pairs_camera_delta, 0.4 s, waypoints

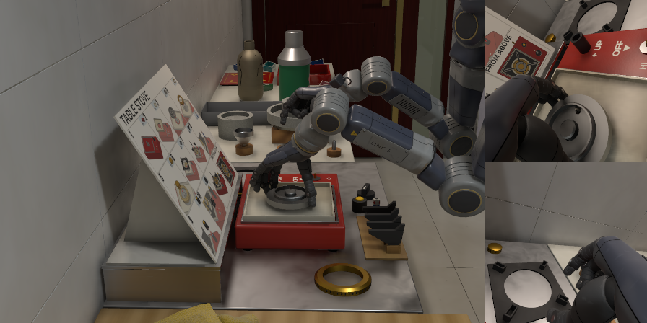R 124 -85 1571, -44 83 35, -67 -56 48, 31, tips 15 15 124, 15 79 126, 6 44 74, -10 40 66, -21 39 60. L 96 68 1353, 2 93 36, 70 25 -67, 93, tips 19 12 122, 23 -96 126, 4 -96 125, -13 -112 118, -28 -109 98. Base. Camera 605, -3 -94 -34

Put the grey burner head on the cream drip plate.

R: position x=-1 y=+0 z=+0 grip=+1 thumb thumb_x=+0 thumb_y=+0 thumb_z=+0 index index_x=+1 index_y=+0 index_z=+0 middle middle_x=+0 middle_y=+0 middle_z=+0 ring ring_x=-1 ring_y=+0 ring_z=+1 little little_x=+0 little_y=+0 little_z=+0 | L: position x=+0 y=-2 z=-1 rotation rx=-0.3 ry=-0.2 rz=-0.4 grip=+3 thumb thumb_x=+0 thumb_y=+7 thumb_z=-3 index index_x=+0 index_y=-4 index_z=+0 middle middle_x=+0 middle_y=-4 middle_z=+0 ring ring_x=+0 ring_y=-6 ring_z=-4 little little_x=+0 little_y=-6 little_z=-4 | base forward=+0 left=+0 turn_left=+0.0
